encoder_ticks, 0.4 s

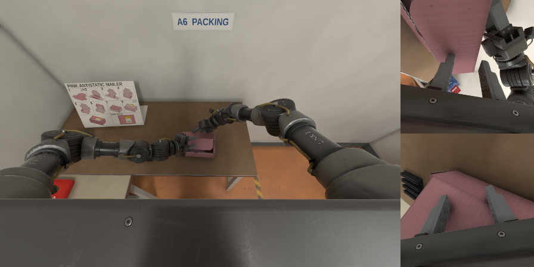R joints 66 5 -119 48 -17 23 -50, 595 15 887, 5 64 -77, 32 -74 -59, 56. L joints 51 35 -105 108 9 -31 -11, 471 32 971, 50 -66 -56, 59 -21 78, 38. Torso joints 936. Base. Head 0 58. Camera 119 0 1618, 53 0 -85, 0 -100 0
2801,2104,693,2592,1854,2310,1474,56,2634,2443,852,3281,2149,1690,1924,38,936,0,0,2048,2049,2706

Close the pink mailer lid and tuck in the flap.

2801,2103,693,2588,1853,2313,1475,56,2614,2423,854,3212,2158,1733,1917,38,936,0,0,2048,2049,2706
